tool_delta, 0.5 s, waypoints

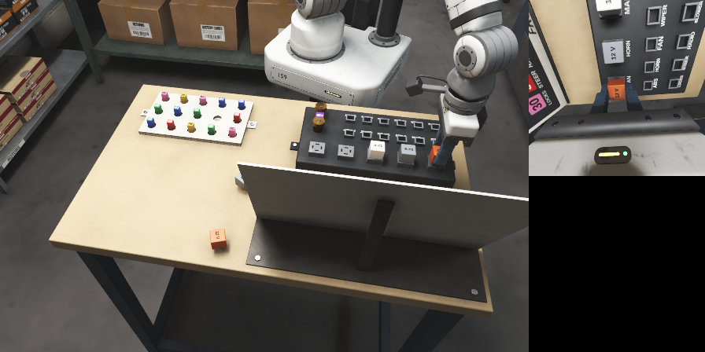R 336 588 558, 0 100 0, 18 0 98, 27. Base. Camera 679, -1 76 65, 100 2 0

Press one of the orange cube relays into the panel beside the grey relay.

R500500521500500500473
